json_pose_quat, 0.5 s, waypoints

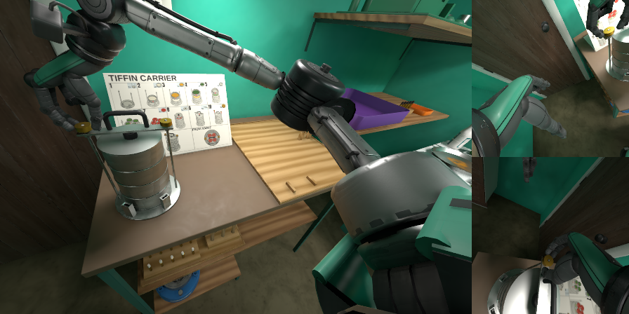R 574 11 248, -1 1 -100, 52 85 0, 29, tips 15 25 124, 24 68 125, 6 69 125, -10 40 65, -22 39 58. L 459 244 281, 0 0 -100, -100 0 0, 96, tips 15 12 123, 21 -106 124, 4 -106 125, -13 -107 122, -28 -104 102. Base. Head -35 29. Camera 162 -52 441, 60 -50 -62, -56 -82 11
{"right": {"position": [0.574, 0.011, 0.248], "rotation": [0.004, -0.270, -0.963, -0.002], "gripper": 0.029, "thumb": [0.015, 0.025, 0.124], "index": [0.024, 0.068, 0.125], "middle": [0.006, 0.069, 0.125], "ring": [-0.010, 0.040, 0.065], "little": [-0.022, 0.039, 0.058]}, "left": {"position": [0.459, 0.244, 0.281], "rotation": [0.001, 0.707, -0.707, 0.000], "gripper": 0.096, "thumb": [0.015, 0.012, 0.123], "index": [0.021, -0.106, 0.124], "middle": [0.004, -0.106, 0.125], "ring": [-0.013, -0.107, 0.122], "little": [-0.028, -0.104, 0.102]}, "base": [0.000, 0.000, 0.000], "head": [-0.613, 0.513]}

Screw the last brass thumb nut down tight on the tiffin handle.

{"right": {"position": [0.575, 0.011, 0.248], "rotation": [0.005, -0.293, -0.956, -0.003], "gripper": 0.020, "thumb": [0.015, 0.029, 0.124], "index": [0.024, 0.064, 0.125], "middle": [0.007, 0.065, 0.126], "ring": [-0.010, 0.040, 0.066], "little": [-0.021, 0.039, 0.059]}, "left": {"position": [0.458, 0.244, 0.282]}, "head": [-0.611, 0.513]}
